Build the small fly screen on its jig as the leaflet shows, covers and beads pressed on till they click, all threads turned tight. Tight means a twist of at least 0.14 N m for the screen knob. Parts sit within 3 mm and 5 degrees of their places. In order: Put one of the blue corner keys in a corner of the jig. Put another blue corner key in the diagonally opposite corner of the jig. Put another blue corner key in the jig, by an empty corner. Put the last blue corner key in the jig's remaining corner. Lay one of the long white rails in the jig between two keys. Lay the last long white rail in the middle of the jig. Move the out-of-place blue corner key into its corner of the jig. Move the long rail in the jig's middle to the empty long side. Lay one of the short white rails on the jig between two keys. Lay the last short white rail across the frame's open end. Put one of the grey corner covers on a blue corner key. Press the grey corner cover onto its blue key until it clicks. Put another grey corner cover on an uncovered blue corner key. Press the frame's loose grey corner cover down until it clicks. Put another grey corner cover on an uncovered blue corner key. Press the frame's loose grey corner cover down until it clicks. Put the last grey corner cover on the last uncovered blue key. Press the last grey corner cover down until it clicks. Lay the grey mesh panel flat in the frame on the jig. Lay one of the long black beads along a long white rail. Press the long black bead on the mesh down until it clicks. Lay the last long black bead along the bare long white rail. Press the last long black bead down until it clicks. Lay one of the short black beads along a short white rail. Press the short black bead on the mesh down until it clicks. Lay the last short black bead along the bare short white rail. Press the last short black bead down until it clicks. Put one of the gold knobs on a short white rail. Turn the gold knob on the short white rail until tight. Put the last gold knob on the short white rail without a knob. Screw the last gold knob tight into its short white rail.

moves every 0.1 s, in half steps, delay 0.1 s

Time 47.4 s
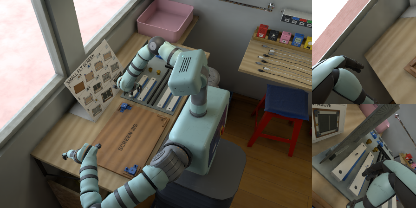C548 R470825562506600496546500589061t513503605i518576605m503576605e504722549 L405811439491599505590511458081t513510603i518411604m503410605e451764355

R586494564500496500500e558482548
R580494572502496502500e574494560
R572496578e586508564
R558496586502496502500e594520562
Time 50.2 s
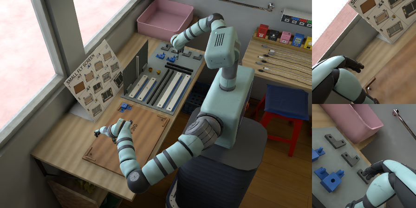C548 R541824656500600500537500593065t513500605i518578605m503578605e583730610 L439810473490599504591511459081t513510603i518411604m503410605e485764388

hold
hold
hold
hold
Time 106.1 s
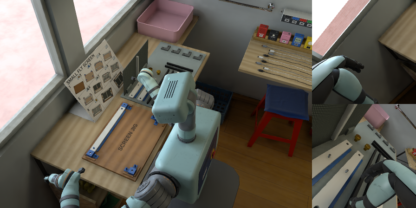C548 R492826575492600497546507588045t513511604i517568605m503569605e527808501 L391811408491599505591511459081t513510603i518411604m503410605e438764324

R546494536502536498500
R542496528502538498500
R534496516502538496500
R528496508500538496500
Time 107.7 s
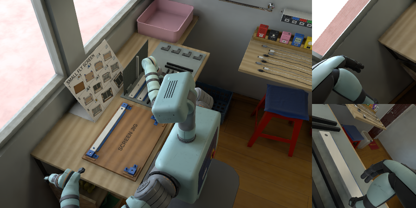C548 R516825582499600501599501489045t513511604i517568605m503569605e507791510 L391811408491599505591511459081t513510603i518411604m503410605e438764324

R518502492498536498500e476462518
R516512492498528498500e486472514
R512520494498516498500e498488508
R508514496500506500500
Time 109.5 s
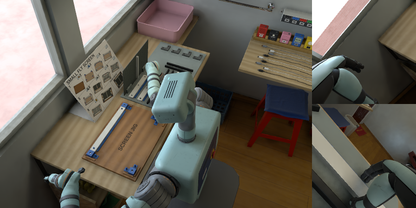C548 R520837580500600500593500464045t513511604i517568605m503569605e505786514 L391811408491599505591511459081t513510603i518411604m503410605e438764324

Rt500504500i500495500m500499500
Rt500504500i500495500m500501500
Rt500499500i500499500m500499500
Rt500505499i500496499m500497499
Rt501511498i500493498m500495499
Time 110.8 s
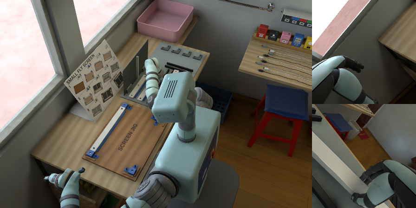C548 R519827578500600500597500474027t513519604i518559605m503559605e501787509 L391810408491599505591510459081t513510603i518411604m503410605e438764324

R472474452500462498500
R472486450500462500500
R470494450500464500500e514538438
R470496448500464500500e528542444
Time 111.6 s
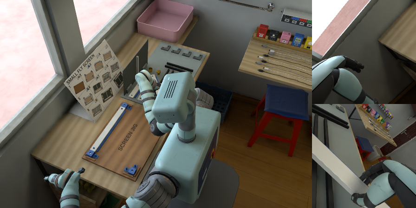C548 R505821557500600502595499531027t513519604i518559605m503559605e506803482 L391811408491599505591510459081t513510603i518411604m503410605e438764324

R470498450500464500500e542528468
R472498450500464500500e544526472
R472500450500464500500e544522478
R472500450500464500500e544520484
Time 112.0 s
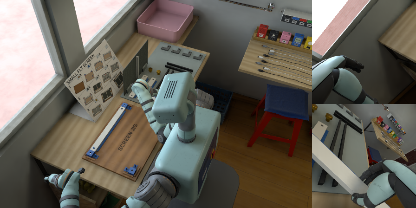C548 R498822545500600502583499556027t513519604i518559605m503559605e516809474 L391811408491599505591510459081t513510603i518411604m503410605e438764324

R472500450498464502500e544518490
R472498450498464502500e542516496
R472498452500464500500e540512500
R472500452500464500500e538512504
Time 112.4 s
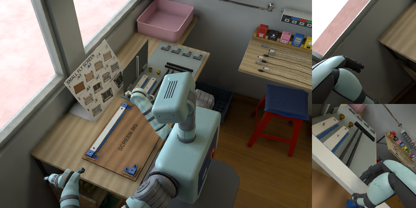C548 R491822533499600502564499577027t513519604i518559605m503559605e526814471 L391811408491599505591511459081t513510603i518411604m503410605e438764324

R472500452500464502500e536510510
R472498452498464500500e532508516
R472498452498464500500
R472498452500464502500
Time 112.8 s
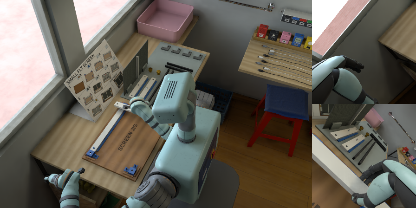C548 R485822524499600502543499590027t513519604i518559605m503559605e534816472 L391811408491599505591510459081t513510603i518411604m503410605e438764324

R472500452500464502500
R470498452500464500500
R470498452500464500500
R470500452498464502500
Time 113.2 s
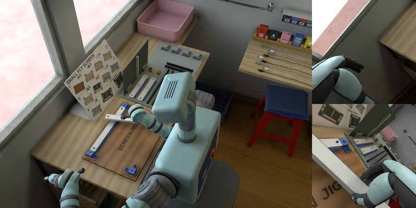C548 R478822512498600502516498599027t513519604i518559605m503559605e538816474 L391811408491599505591510459081t513510603i518411604m503410605e438764324

R472498452498462502500
R472498452500462500500e502498530
R472498452500464500500e498496532
R470498452498464502500e494496530
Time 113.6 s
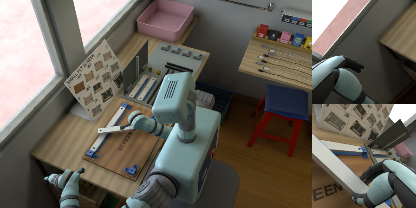C548 R470822499498600501483498599027t513519604i518559605m503559605e540816478 L391811408491599505591511459081t513510603i518411604m503410605e438764324

R470498452498464502500e490494532
R470498454498464500500
R470496454498464502500
R470498452500464502500
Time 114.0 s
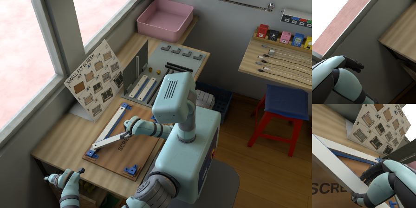C548 R463823488498600500457499590027t513519604i518559605m503559605e538815484 L391811408491599505591511459081t513510603i518411604m503410605e438764324

R470498452500464500500e474486538
R470496452498462500500e470484540
R470496454498462502500
R470498454498464502500
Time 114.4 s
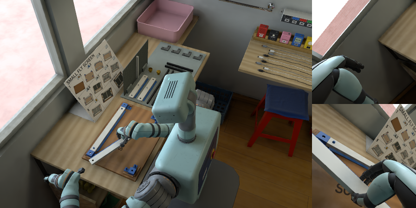C548 R457823477498600499433499574027t513519604i518559605m503559605e533813491 L391811408491599505591511459081t513510603i518411604m503410605e438764324

R470498452498464502500
R468496452498464502500e458476530
R468496454498464500500e456474530
R470496456498466500500e458474524
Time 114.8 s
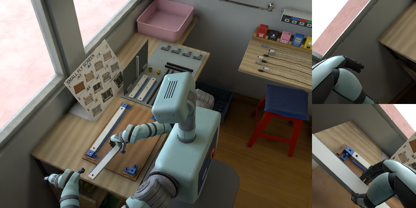C548 R450823465498600498415499552027t513519604i518559605m503559605e525808496 L391811408491599505591511459081t513510603i518411604m503410605e438764324

R478496468498474502500
R488496488500488502500
Rt502513497i499490497
hold
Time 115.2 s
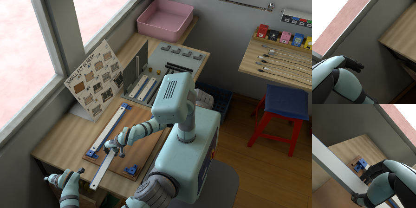C548 R445823458498600498406499535027t513519604i518559605m503559605e519805500 L391811408491599505591510459081t513510603i518411604m503410605e438764324

R502496504498500500500
R502496502
hold
B499497500
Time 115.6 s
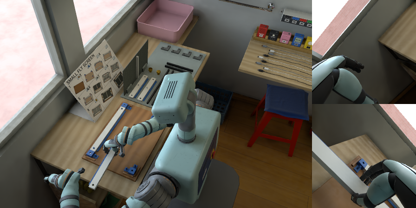C548 R445823458498600497406500535027t513519604i518559605m503559605e519804500 L391811408491599505591511459081t513510603i518411604m503410605e438764324

B496487500
B491474500
B486462499
B483453499
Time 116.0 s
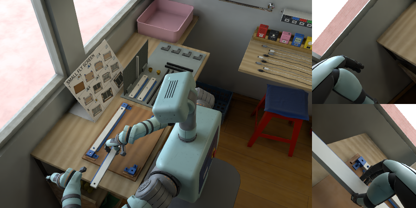C548 R447823461499600497406500535027t513519604i518559605m503559605e523805504 L394811411491599505591510459081t513510603i518411604m503410605e442764329

B481446500
B480444500
B481446499
B483451499
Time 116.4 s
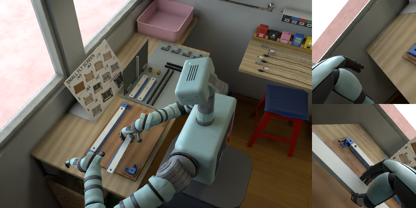C548 R466823481498600497406500535027t513519604i518559605m503559605e540805522 L412810430490599505590511459081t513510603i518411604m503410605e458764346

B486459500
B490470500
B494483499
hold
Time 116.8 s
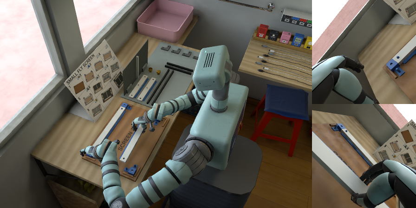C548 R478823494498600496406500535027t513519604i518559605m503559605e553804535 L425810444490599504590511459081t513510603i518411604m503410605e472764360

hold
hold
hold
hold
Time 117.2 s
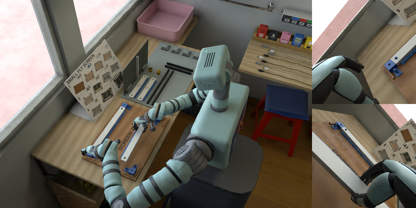C548 R479823495499600497407500536027t513519604i518559605m503559605e554804536 L426811444491599505590510459081t513510603i518411604m503410605e473764361

hold
hold
hold
hold
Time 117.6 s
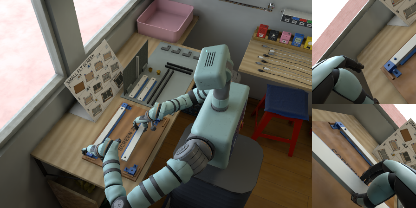C548 R480823495498600497407500536027t513519604i518559605m503559605e554804537 L426810445491599505590511458081t513510603i518411604m503410605e473764361

hold
R526490490498502502500
R550488480496502504500
R560494476496502504500
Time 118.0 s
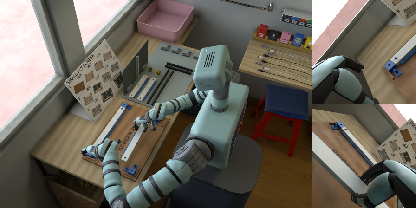C548 R482823494498600496407500536027t513519604i518559605m503559605e555806536 L426811445491599505590510458081t513510603i518411604m503410605e473764361

R560506476496504502500e540518490
R540520482496502502500e530508504
R516528494e516500512
R506520500e506500508
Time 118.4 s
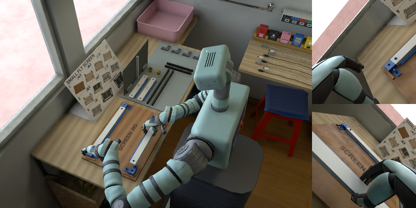C548 R493824489495600493407498538027t513519604i518559605m503559605e564809534 L426810445491599505590511458081t513510603i518411604m503410605e473764361

Rt500513497e500500504
hold
hold
hold
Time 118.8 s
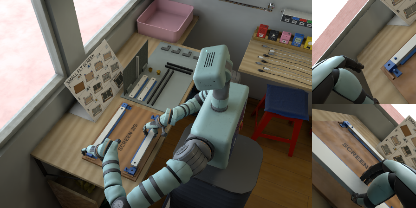C548 R493827489495600493407498538027t513519604i518559605m503559605e565809535 L426811445491599505590510458081t513510603i518411604m503410605e473764361

R502500502
R500504502498500498500
R502506502
R502506500500500500500
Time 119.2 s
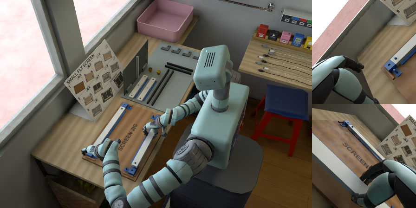C548 R493828489496600493407499538027t513519604i518559605m503559605e565809535 L426811445491599505590511458081t513510603i518411604m503410605e473764361

R502506500
R502506500
R504506500
R504508500
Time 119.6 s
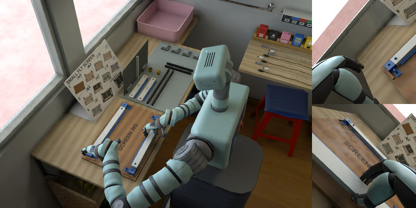C548 R493830489496600493407499538027t512519604i518558605m503559604e565809536 L426811445491599505590511458081t513510603i518411604m503410605e473764361

R502512500
R502516500t502514498m501498501
R502498502500500500500t501514497i500492498m500497500
hold
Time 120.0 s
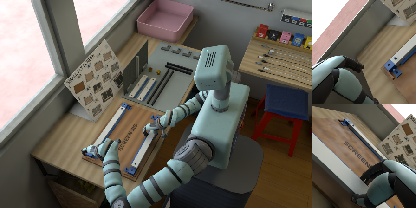C548 R493830489495600493407498538027t512518604i518558605m503558603e565809536 L426810445491599505590511458081t513510603i518411604m503410605e473764362

hold
hold
hold
hold
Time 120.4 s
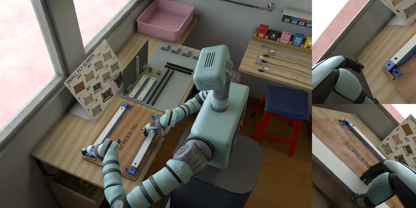C548 R493830489495600493407498538027t512519604i518558605m503559604e565809536 L426811445491599505590510458081t513510603i518411604m503410605e473764361

R504488500496502496500
R504480500496504492500
R502484500
hold
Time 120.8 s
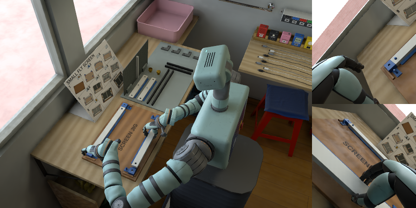C548 R493829489497600492408501539027t512519604i518558605m503559604e565810533 L426811445491599505590510458081t513510603i518411604m503410605e473764361

hold
hold
R502498502500502502500
R502500502500504502500
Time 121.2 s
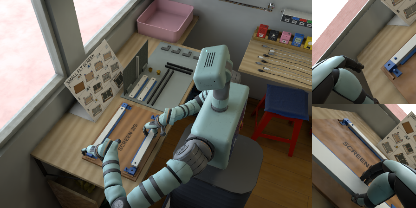C548 R493828489499600492408502539027t512519604i518558605m503559604e565810533 L426811445491599505590511458081t513510603i518411604m503410605e473764361

R502504500
R502506500500502502500
R502506502
R504506500
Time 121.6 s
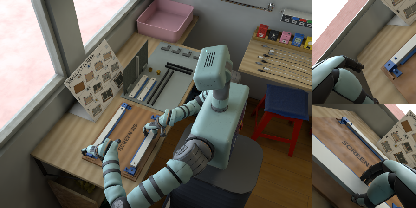C548 R493829489497600492409501542027t512519604i518558605m503559604e566811533 L426811445491599505590511458081t513510603i518411604m503410605e473764361

R504506500
R502506502
R502508502
R502512500
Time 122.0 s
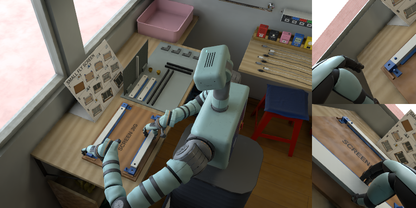C548 R493830489497600492409500541027t512519604i518558605m503559604e566810533 L426810445491599505590511458081t513510603i518411604m503410605e473764361

R502516500
R500498502500500500500
R502498502
hold
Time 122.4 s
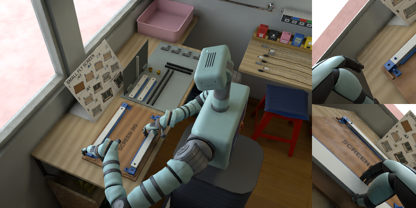C548 R493830489496600493409500541027t512518604i518558605m503559604e566810533 L426811445491599505590511458081t513510603i518411604m503410605e473764362

hold
hold
hold
R504488500496498498500
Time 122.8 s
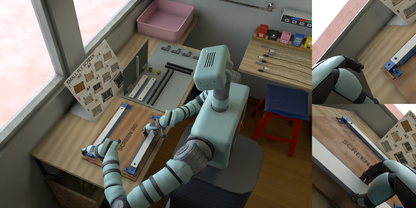C548 R493830489496600493409500541027t512519604i518558605m503559604e566811533 L426811445491599505590511458081t513510603i518411604m503410605e473764361

R504478500494498498500
R502480500
hold
hold
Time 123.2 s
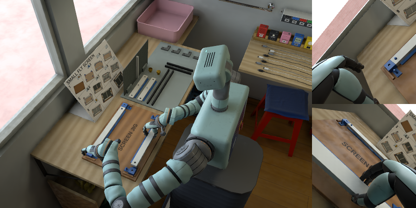C548 R493828489498599490409502541027t512519604i518558605m503559604e566811532 L426811445491599505590511458081t513510603i518411604m503410605e473764361

hold
R502498500500500502500
R502502500502500502500
R502504500504502502500
R502504500
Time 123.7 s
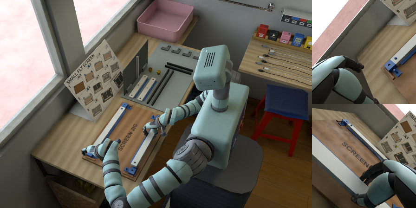C548 R493828489497600491409501541027t512519604i518558605m503559604e566811533 L426811445491599505590511458081t513510603i518411604m503410605e473764361

R502506500
R502508502
R502508502
R502506500
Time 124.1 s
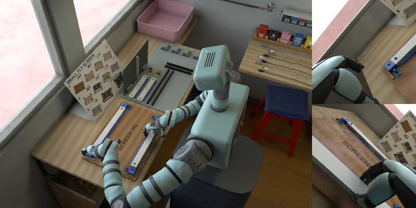C548 R493830489496600492409500541027t512519604i518558605m503559604e566811533 L426811445491599505590511458081t513510603i518411604m503410605e473764361

R502506500
R502506500
R504508500
R504512502
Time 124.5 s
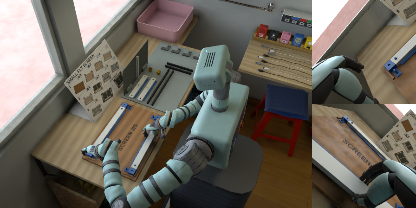C548 R493832489496600492409499541027t512519604i518558605m503559604e567811533 L426810445491599505590511458081t513510603i518411604m503410605e473764361

R502514502e498494512
R502518502
R502498502
hold
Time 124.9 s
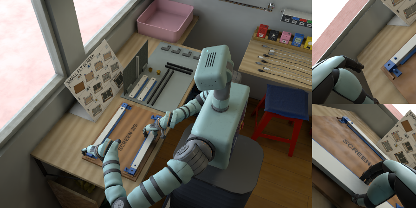C548 R493832489495600493409499541027t512518604i518558605m503558603e566810535 L426810445491599505590511458081t513510603i518411604m503410605e473764362

hold
hold
hold
R504500500
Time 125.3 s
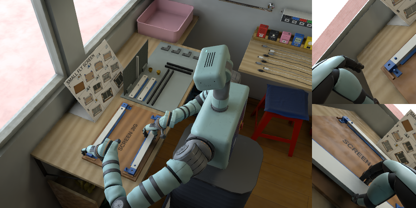C548 R493832489496600492409500541027t512518604i518558605m503558604e566810534 L426811445491599505590510458081t513510603i518411604m503410605e473764361

R504496500498500500500
R506488502496500502500
R506482504492500504500
R504478502492500504500
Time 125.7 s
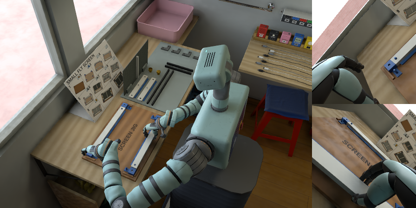C548 R493830489495599490409500541027t512519604i518558605m503559604e567810534 L426811445491599505590510458081t513510603i518411604m503410605e473764361

R504480502494500504500
hold
hold
hold
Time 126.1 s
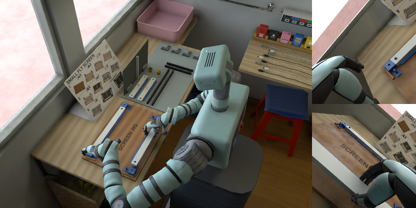C548 R494828489493599487409499541027t512519604i518558605m503559604e568810535 L426811445491599505590511458081t513510603i518411604m503410605e473764361

hold
hold
R500498500502500500500
R498502498506500498500
R500504498506500498500
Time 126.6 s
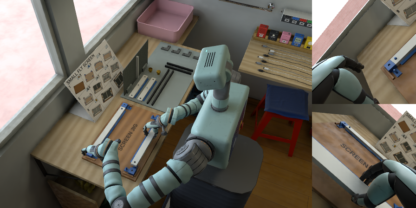C548 R493828489493599488409499541027t512519604i518558605m503559604e568810535 L426811445491599505590511458081t513510603i518411604m503410605e473764361

R502506500m500496499
R502506502
R502506502
R502506502
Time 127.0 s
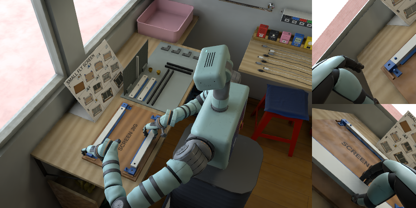C548 R493830489494599490409499541027t512519604i518558605m503559604e567810534 L426811445491599505590511458081t513510603i518411604m503410605e473764361

R502506500
R502506500
R504506500
R504510500
